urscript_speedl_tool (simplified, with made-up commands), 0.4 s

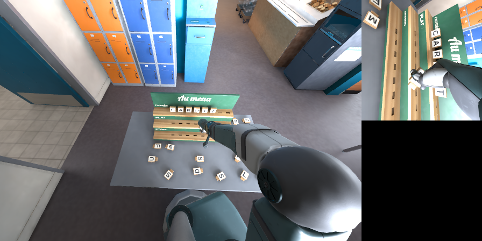R 163 663 362, 41 89 20, -59 9 80, 0, tips 52 62 110, 21 42 63, 4 52 120. Base. Head 70 58. Camera 828, 0 84 54, 100 0 0

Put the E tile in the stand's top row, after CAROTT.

speedl(in_tool([-0.169, -0.003, 0.002, -0.37, 0.30, 1.16]), a=5)
rq_move(255)
set_thumb([0.000, 0.000, 0.000])
set_index([0.000, 0.000, 0.000])
set_middle([0.000, 0.000, 0.000])
set_base([0.000, 0.000, 0.000])
set_head([0.00, 0.00])
